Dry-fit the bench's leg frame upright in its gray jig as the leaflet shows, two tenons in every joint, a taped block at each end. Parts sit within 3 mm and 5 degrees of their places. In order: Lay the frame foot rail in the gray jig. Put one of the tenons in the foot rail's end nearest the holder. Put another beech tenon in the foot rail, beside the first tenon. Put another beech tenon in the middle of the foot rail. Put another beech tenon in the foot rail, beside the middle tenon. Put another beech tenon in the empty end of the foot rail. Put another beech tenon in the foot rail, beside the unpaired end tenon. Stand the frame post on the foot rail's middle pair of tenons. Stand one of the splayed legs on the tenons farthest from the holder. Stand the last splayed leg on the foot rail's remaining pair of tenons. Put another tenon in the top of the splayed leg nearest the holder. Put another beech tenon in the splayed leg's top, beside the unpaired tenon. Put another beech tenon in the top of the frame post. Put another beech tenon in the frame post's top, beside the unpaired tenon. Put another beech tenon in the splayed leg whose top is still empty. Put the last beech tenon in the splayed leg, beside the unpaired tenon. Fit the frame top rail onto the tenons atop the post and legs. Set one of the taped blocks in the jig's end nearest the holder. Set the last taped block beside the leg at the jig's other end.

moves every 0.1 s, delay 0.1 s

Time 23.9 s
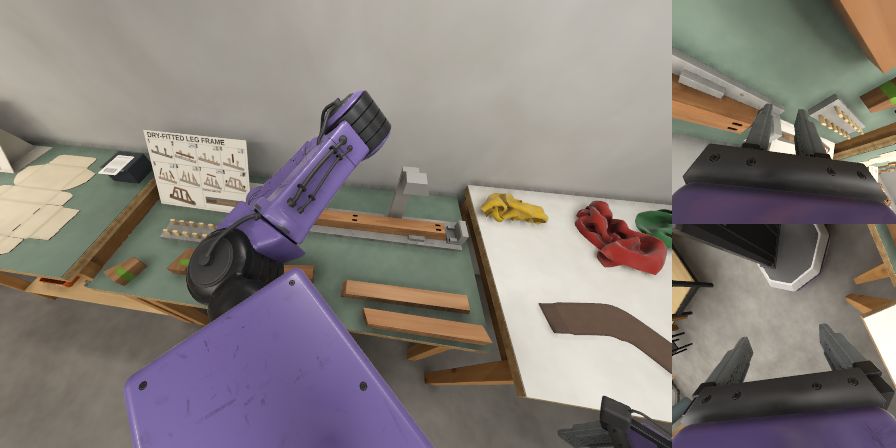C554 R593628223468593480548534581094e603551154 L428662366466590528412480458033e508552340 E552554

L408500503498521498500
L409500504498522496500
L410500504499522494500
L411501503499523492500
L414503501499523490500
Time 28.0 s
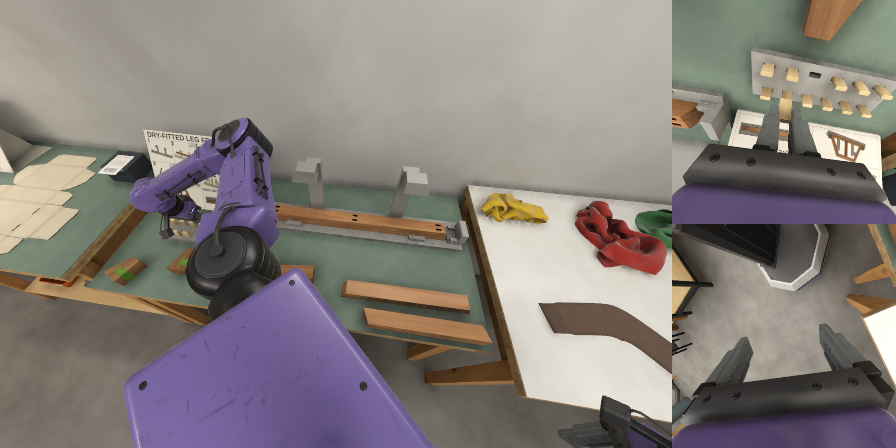C554 R593628223468593480548534581094e603551154 L381660373506595531401502515018e454571356 E552554

L586477532
L586480533500500499500
L586484535502500500500
L584492535503500501500
L580500534504500502500
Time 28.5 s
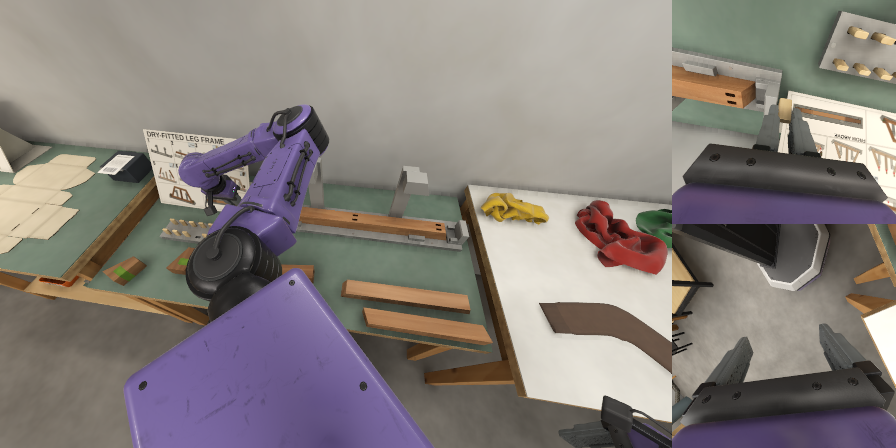C554 R593628223468593480548534581094e603550154 L414651386507595529401503515018e485564354 E552554

L568512528504500502500
L553522522
L533527514503500501500
L517527508
L507520503
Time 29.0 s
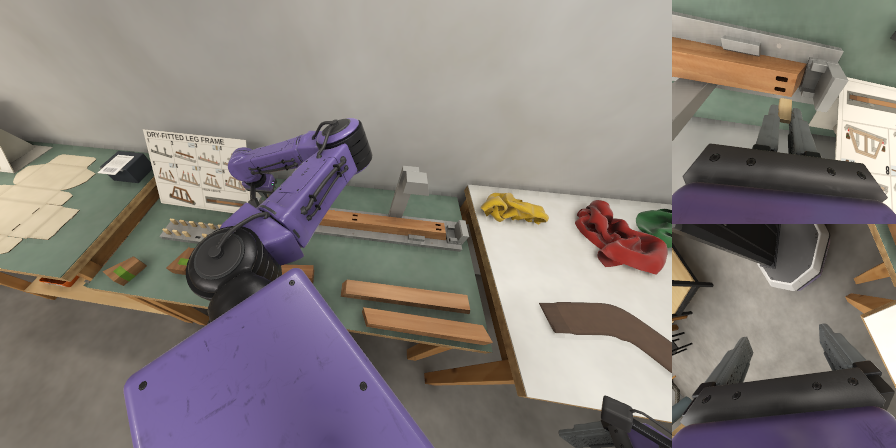C554 R593628223468593480548534581094e603550154 L438655396505594533401500515018e504567346 E552554

hold
hold
hold
hold
hold
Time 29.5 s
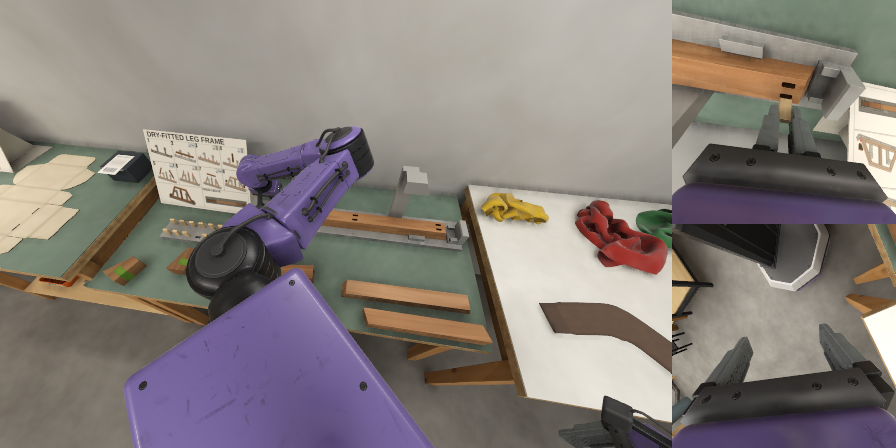C554 R593628223468593480548534581094e603550154 L440660397505594534401500515018e505570345 E552554

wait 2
L500501500500501499500
L500503500
L500505500501501499500
L500507500
L500508499
L500508499
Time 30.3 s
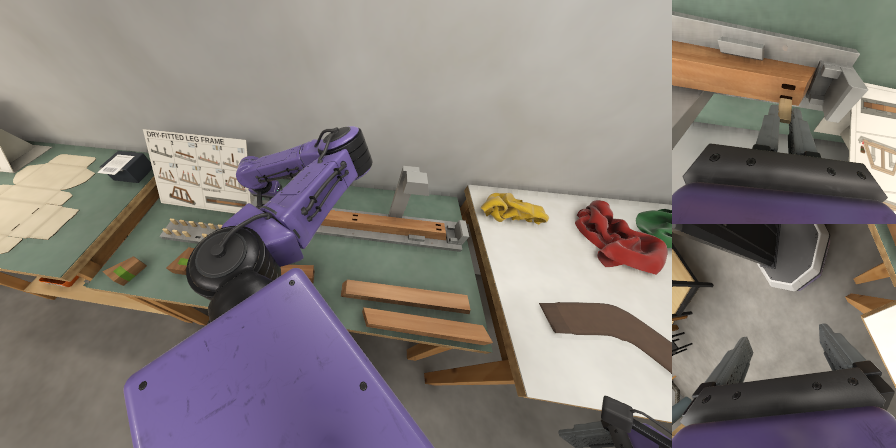C554 R593628223468593480548534581094e603551154 L440662397506594535401500516018e504570346 E552554

L500508500
L500508500
L500508500
L500508500
L500508500
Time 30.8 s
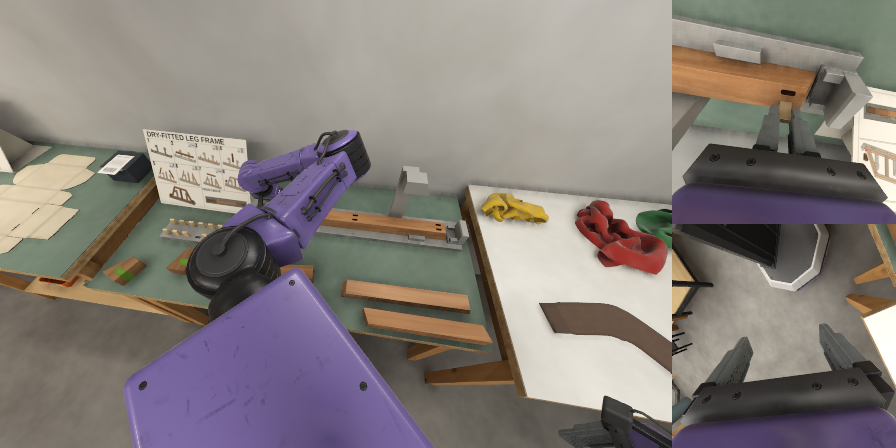C554 R593628223468593480548534581094e603551154 L440665397506593535401500516018e503572346 E552554

L500508500
L500507500
L500505499
hold
hold
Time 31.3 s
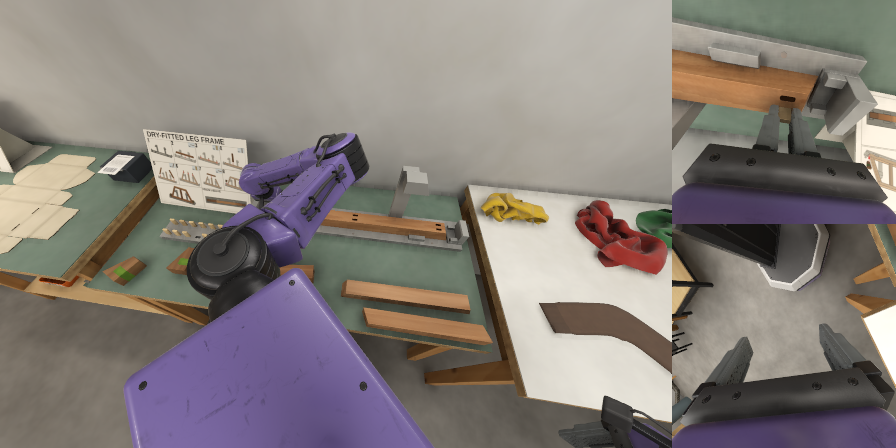C554 R593628223468593480548534581094e603551154 L440668397506593535401500516018e503574347 E552554

L500501500499500500515
hold
L500501500
hold
hold
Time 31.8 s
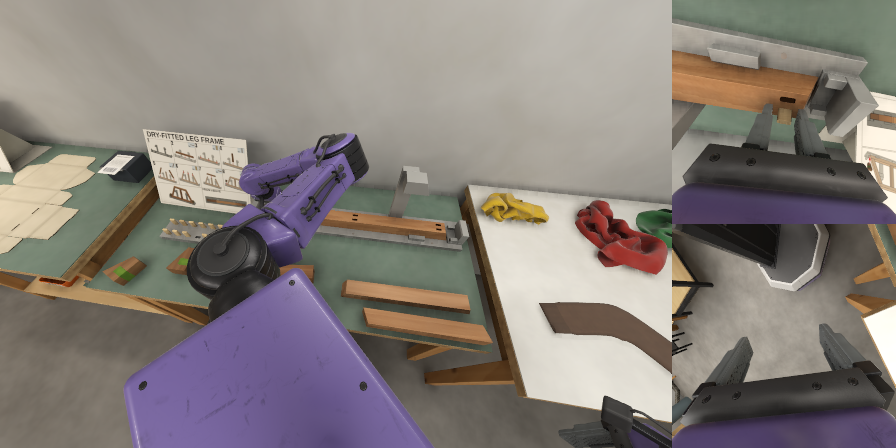C554 R593628223468593480548534581094e603550154 L440668397506594535401500516033e503574347 E552554

L500492500
L500480500
L493472497
L483470491
L464477482
L444488473
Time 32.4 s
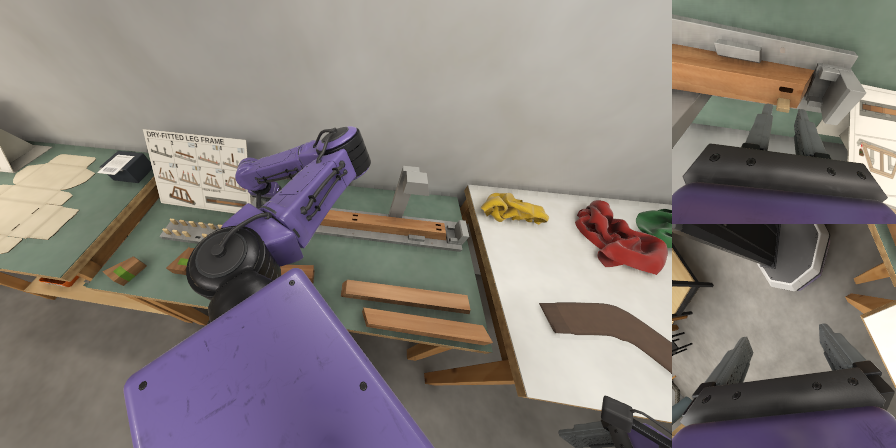C554 R593628223468593480548534581094e603550154 L439661396506594535401500516033e503570347 E552554

Re501500500 L429499470e449505523
L419507470e437513525
L414509475
L412508481
L410505487500499501500
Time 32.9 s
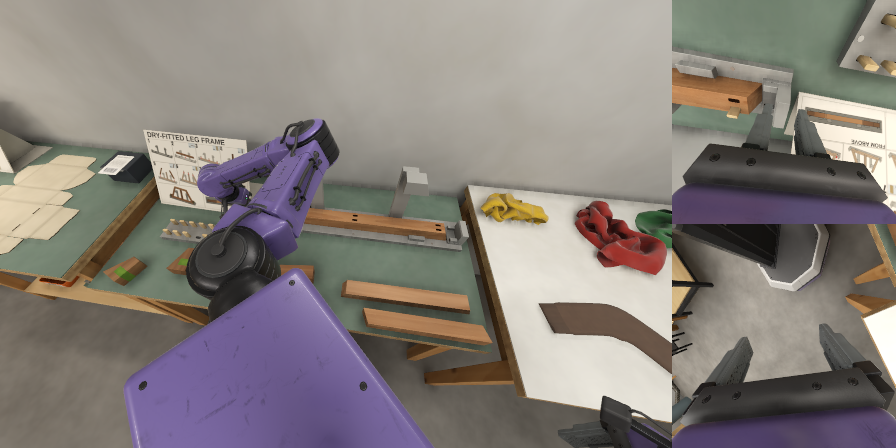C554 R593628223468593480548534581094e603551154 L413661386506594534401501516033e484572354 E552554

L409502490
L412505490499499501500
L417510488
L434517489500499501500
L455523492
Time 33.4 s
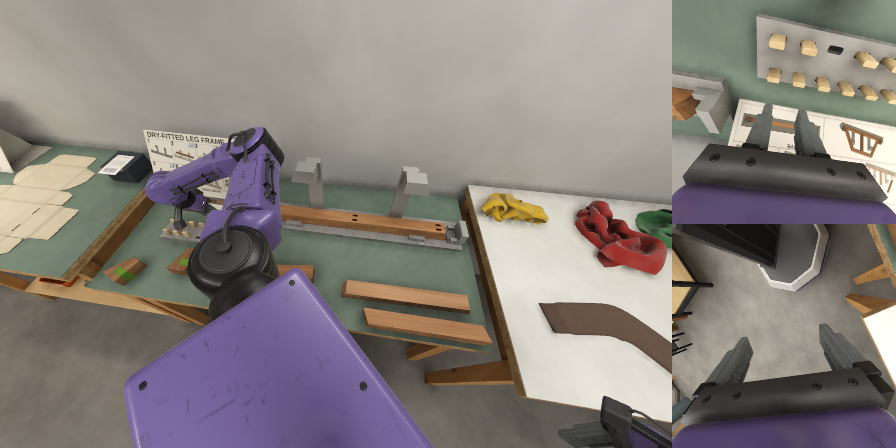C554 R593628223468593480548534581094e603551154 L379663381506594533401501515033e453578356 E552554

L476521496
L490514499
L497506500500499501500
hold
L500501500
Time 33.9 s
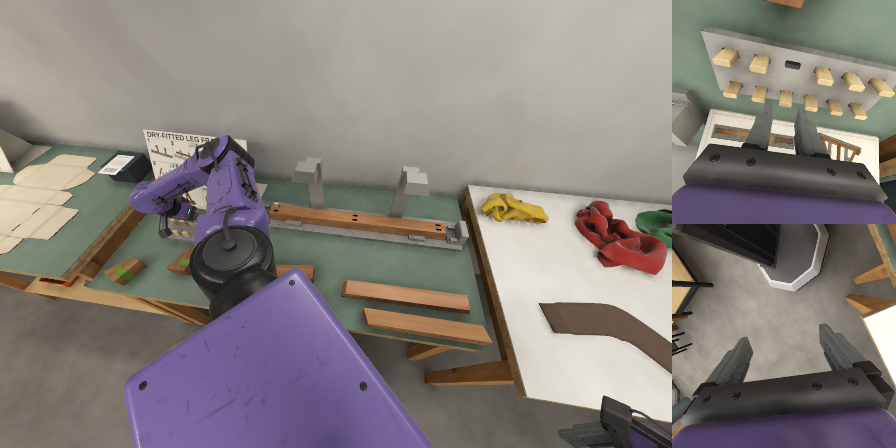C554 R593628223468593480548534581094e603551154 L368670379505594534401500515033e439579352 E552554

hold
hold
hold
L500501500
L500507500
L500514500
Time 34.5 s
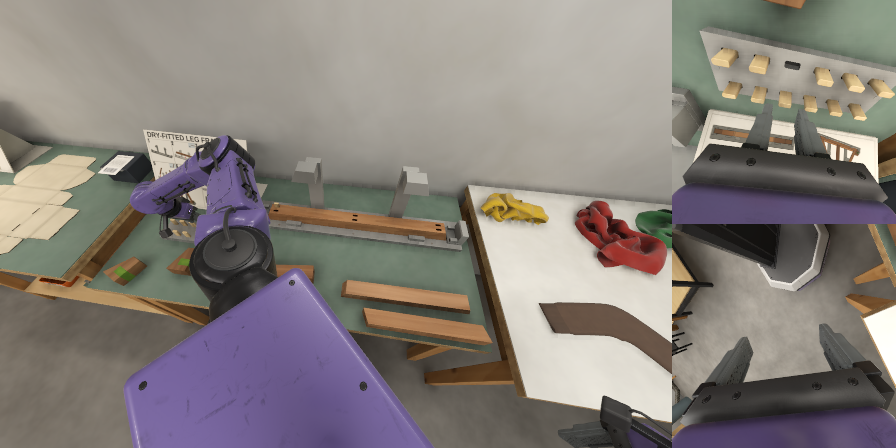C554 R593628223468593480548534581094e603551154 L368670379505594534401500514033e439580352 E552554

L500520500501500500500
L500521500
L500516500
L500509499500500500467
hold
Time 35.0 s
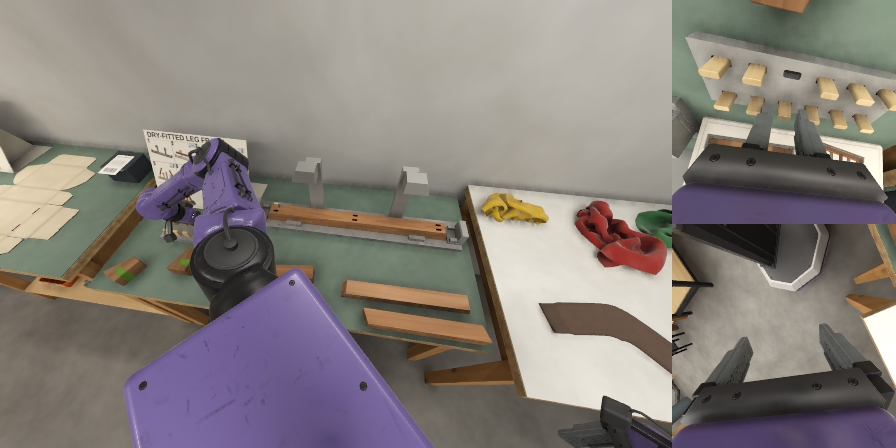C554 R593628223468593480548534581094e603551154 L368677379505594535401500514033e436580350 E552554

L500500500
hold
L500498500
L500488499
L501476499
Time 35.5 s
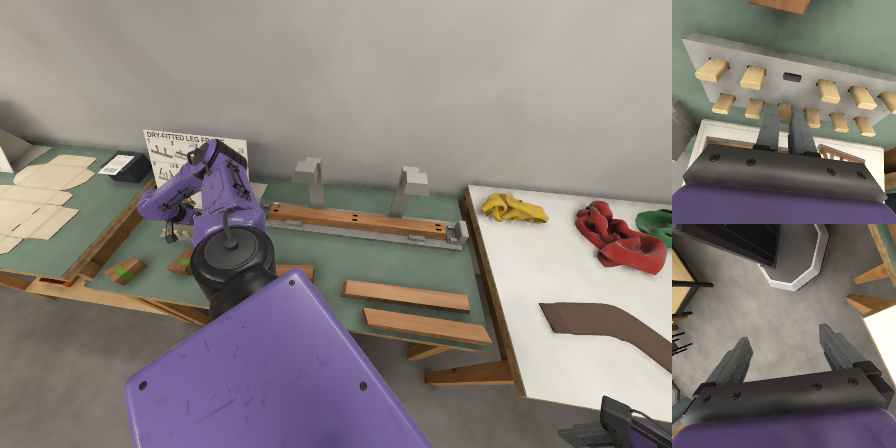C554 R593628223468593480548534581094e603551154 L368677379505594534401500514018e435580350 E552554

L507464501
L516458504
L535459507
L555464509
L572472509e576485512
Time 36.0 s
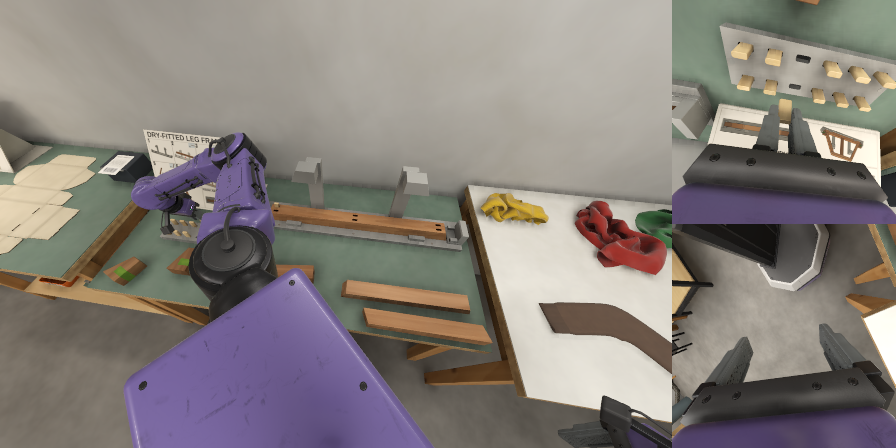C554 R593628223468593480548534581094e603551154 L374664380504594534401500514018e446579354 E552554

L582477507
L586481505
L587482504
L587484506
L586486510
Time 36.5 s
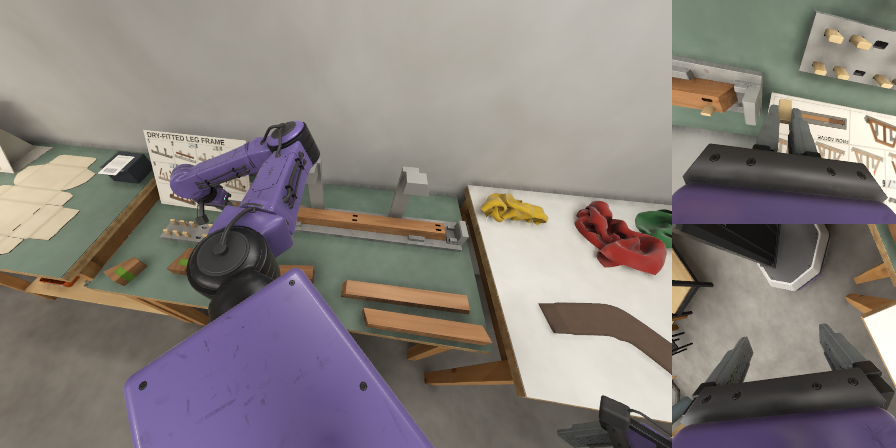C554 R593628223468593480548534581094e603551154 L404656383504594535401499514018e476573356 E552554

L583491515
L577496519
L564507520
L549516519
L530522513
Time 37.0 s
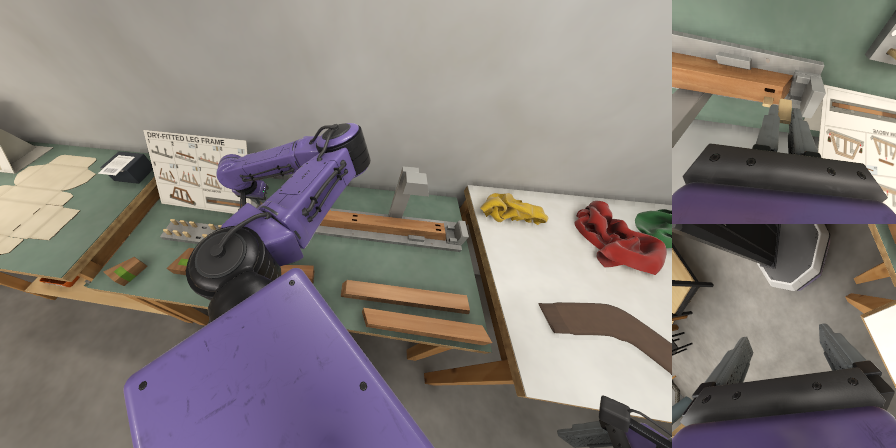C554 R593628223468593480548534581094e603551154 L434654389504594534401500514018e503569347 E552554

L516524508
L506518503500500500500
hold
hold
hold
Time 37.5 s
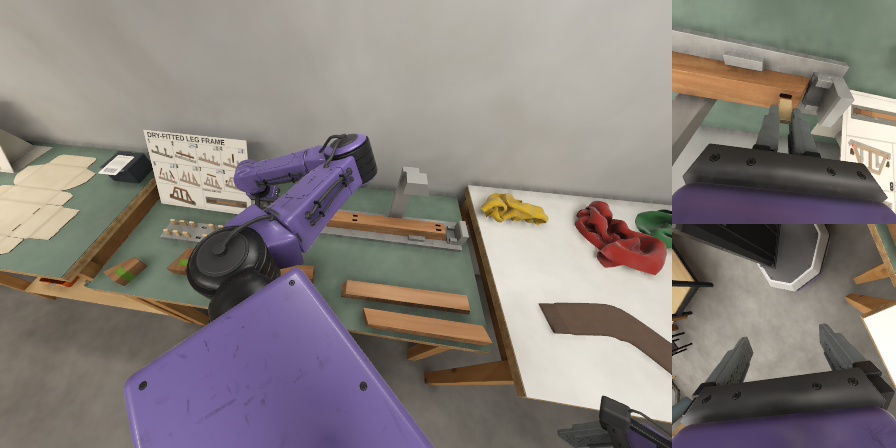C554 R593628223468593480548534581094e603551154 L440661392505594534401500514018e507573344 E552554

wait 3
L500500500500501500500
L500501500500502500500
L500503500
L500505500
L500507500
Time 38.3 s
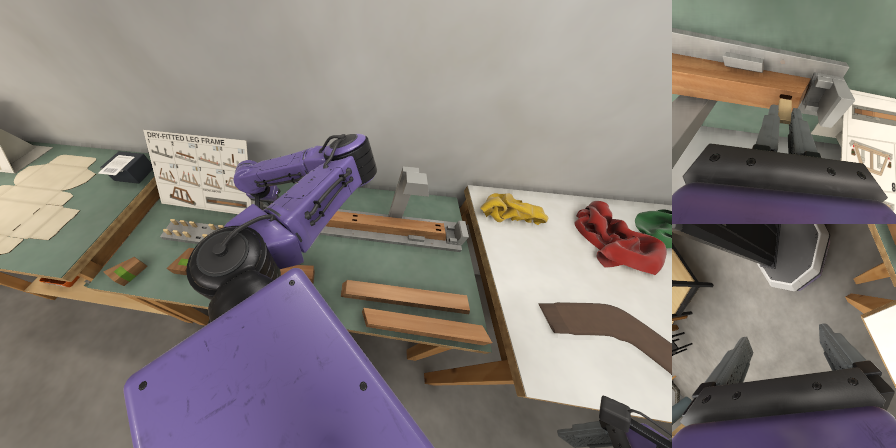C554 R593628223468593480548534581094e603551154 L440661392505594534401500515018e507573344 E552554

L500507500
L500508500
L500507500
L500508499
L500508499
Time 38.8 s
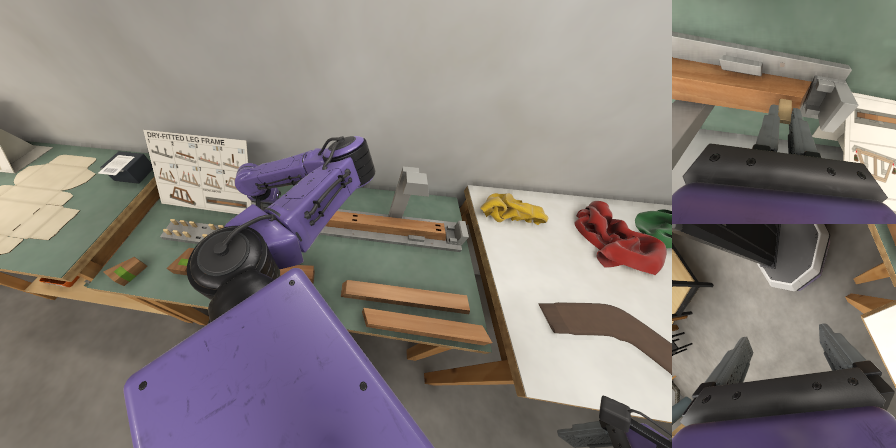C554 R593628223468593480548534581094e603551154 L440664392505594534401500516018e506575345 E552554

L500508499
L500508499e499508500
L500508500e499508500
L500508500e499508500
L500506500
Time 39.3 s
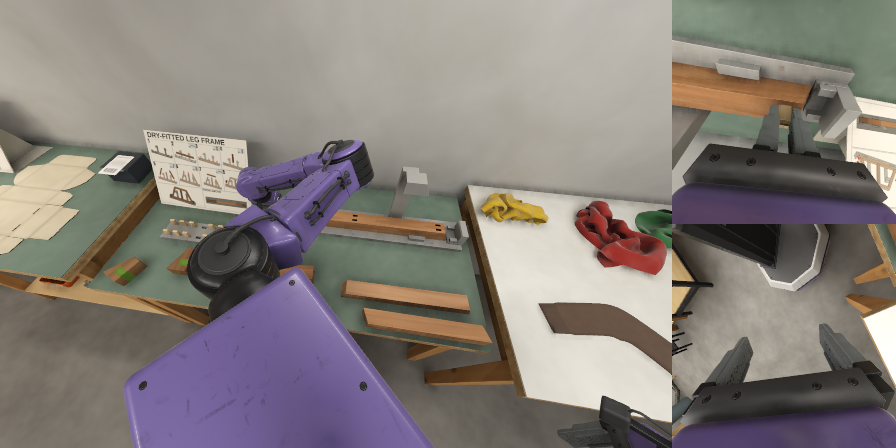C554 R593628223468593480548534581094e603551154 L440667392505594534401500516018e506577345 E552554

hold
hold
hold
hold
L500501499500500499515
hold
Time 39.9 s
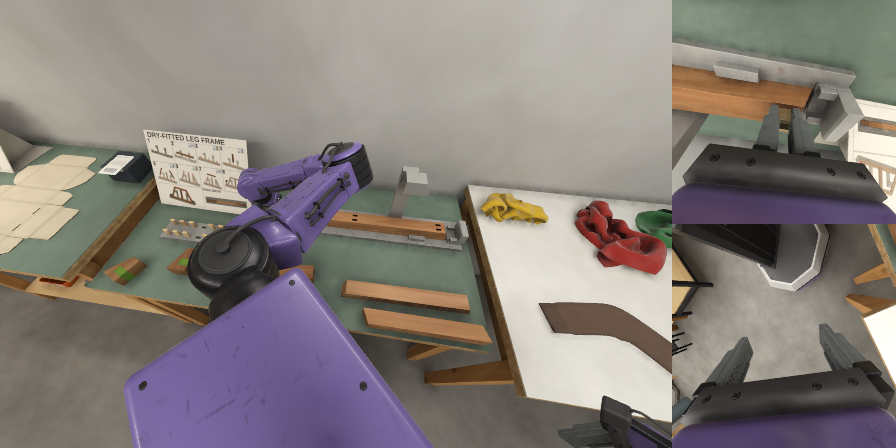C554 R593628223468593480548534581094e603551154 L440668392505594534401500516018e505578345 E552554

hold
L500500500
L500496500
L500486500
L497476499
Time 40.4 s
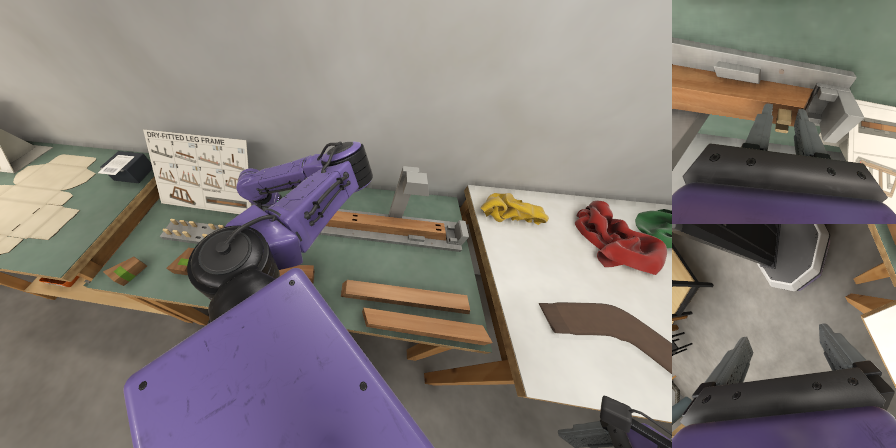C554 R593628223468593480548534581094e603551154 L440668392506594534401501516033e505578345 E552554

L490471495
L478474489
L459486480501500500500
L442497473
L429505469502500500500
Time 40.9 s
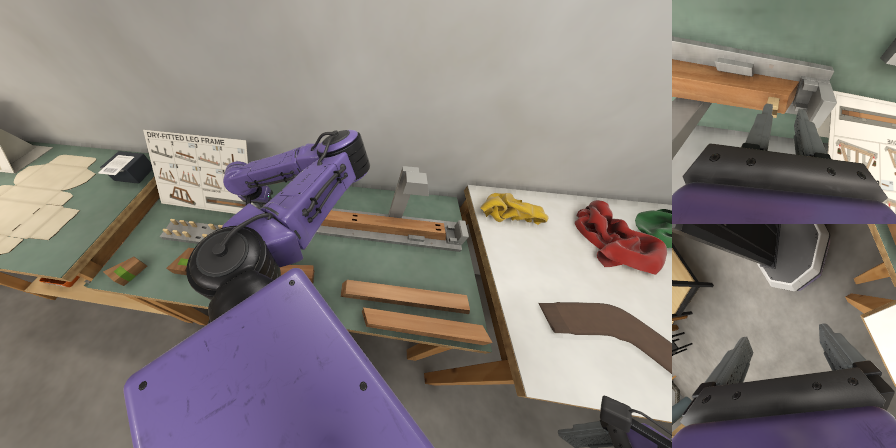C554 R593628223468593480548534581094e603551154 L432659388506594535401500516033e503572347 E552554

L423506468503500499500e433511526
Re500497501 L420503468505500499500e427512522
L419499469506500499500
L418497470507499500500
L420501471509499500500
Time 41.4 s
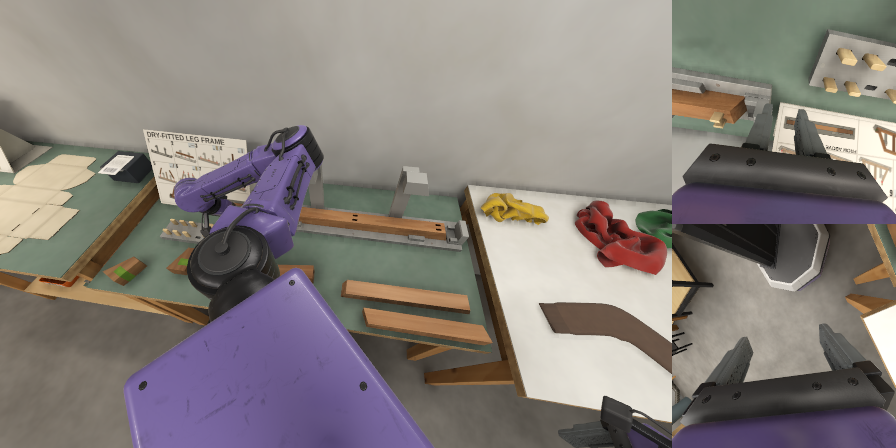C554 R593628223468593480548534581094e603551154 L403661376507592539401501516033e478576356 E552554

L426509473509499500500
L437517476509499500500
L456524483
L475526490504499500500
L489519496
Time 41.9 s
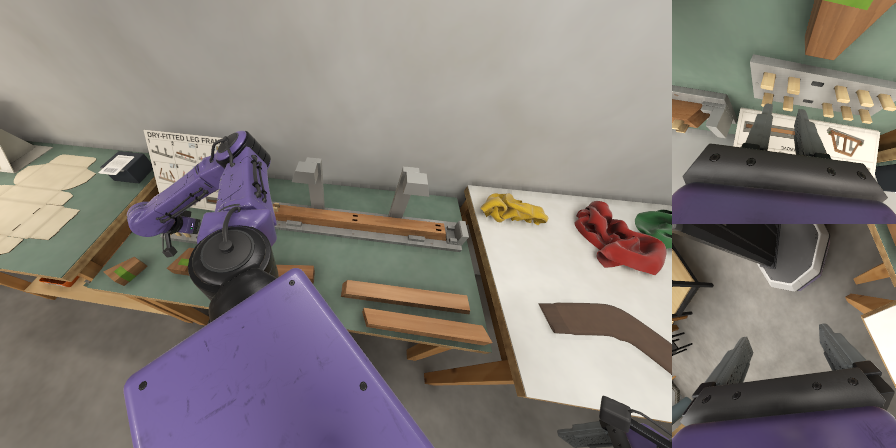C554 R593628223468593480548534581094e603551154 L378666367508587549401500515033e448579355 E552554

hold
hold
hold
hold
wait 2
L501508499
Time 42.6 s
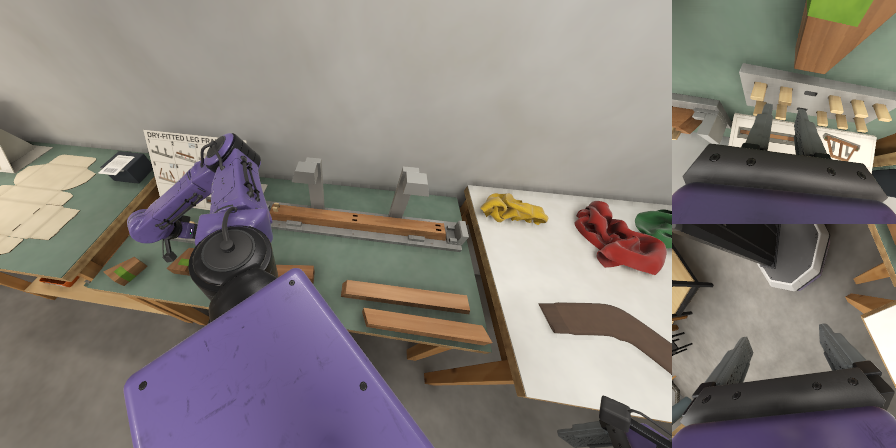C554 R593628223468593480548534581094e603551154 L376670366507586550401500515033e442579353 E552554

L501516499
L501522499
L500522499
L500516499
L500509500500500500467
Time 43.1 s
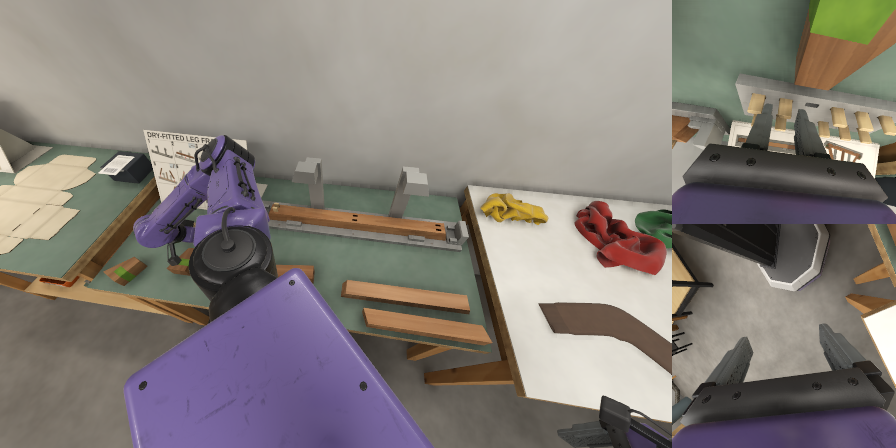C554 R593628223468593480548534581094e603551154 L376676366507586550401500515033e439580352 E552554

L500503500
hold
hold
L500498500
L500487500
L502474500501500501500
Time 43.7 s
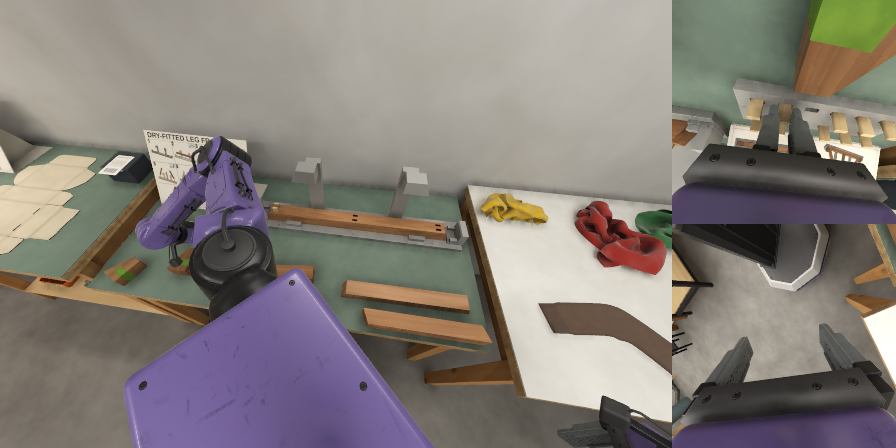C554 R593628223468593480548534581094e603551154 L376678366508586550401500515018e438580351 E552554

L508463503503498504500
L519458508508496508500
L539461516515492515500
L558466522521489521500
L573473523524487525500
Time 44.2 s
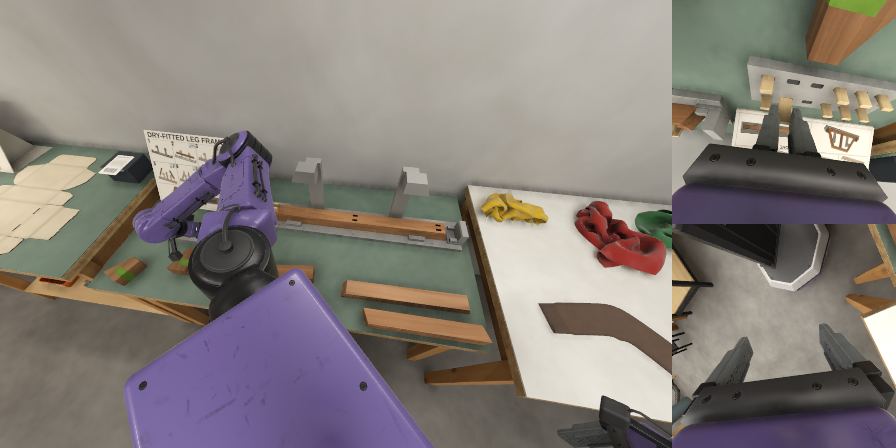C554 R593628223468593480548534581094e603551154 L381666367500583555401493511018e452578355 E552554

L581477521524486525500
L586482516521487523500
L588486512517488520500
L590489509513491516500
L591492508510493512500
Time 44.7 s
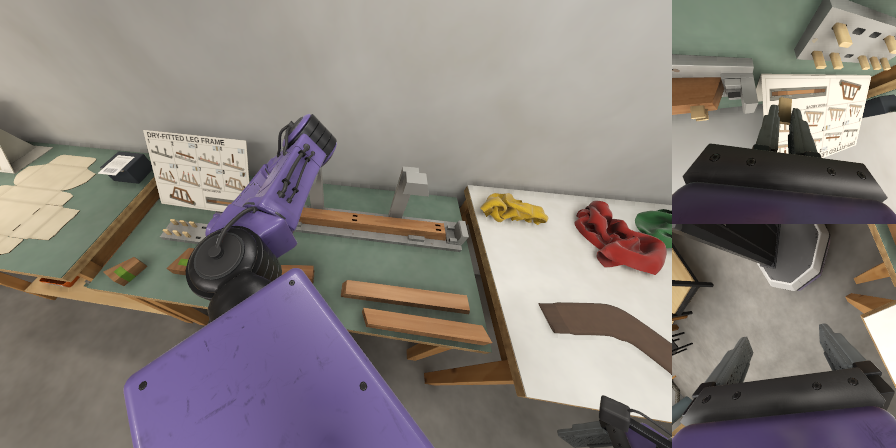C554 R593628223468593480548534581094e603551154 L411657376467559574408463488018e488568353 E552554

L593493507506495507500
L594495507
L595495506499500499500
L596496506495502495500
L597496506491505491500
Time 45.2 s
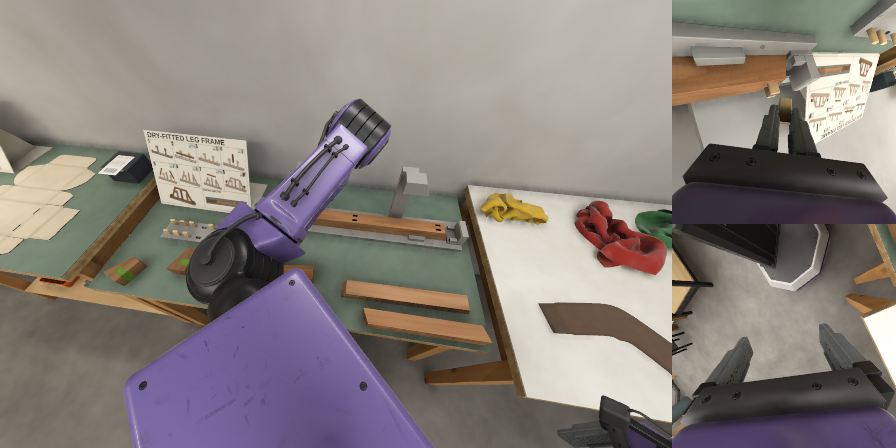C554 R593628223468593480548534581094e603551154 L447655380456548576413455479018e510554339 E552554

L598497507488507487500e495450476
L599497508485509484500e484451483
L599497508482510480500e474455490
L598498509479512477500
L594501508478513475500
